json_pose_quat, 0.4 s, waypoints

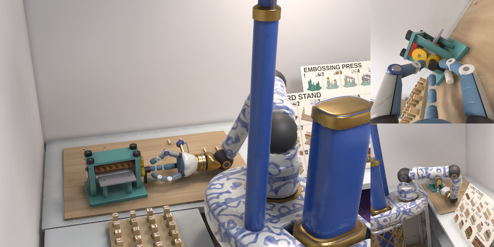R 471 179 72, 20 98 4, -2 5 -100, 33, tips 0 -24 146, 21 12 147, -21 12 147. Base. Camera -883 790 935, 80 -43 -43, -48 -88 -1
{"arm": {"position": [0.471, 0.179, 0.072], "rotation": [0.719, -0.688, 0.079, -0.063], "gripper": 0.033, "thumb": [0.000, -0.024, 0.146], "index": [0.021, 0.012, 0.147], "middle": [-0.021, 0.012, 0.147]}, "base": [0.000, 0.000, 0.000]}

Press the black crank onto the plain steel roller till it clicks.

{"arm": {"position": [0.473, 0.196, 0.073], "rotation": [0.716, -0.690, 0.081, -0.068], "index": [0.022, 0.012, 0.147], "middle": [-0.021, 0.012, 0.146]}}
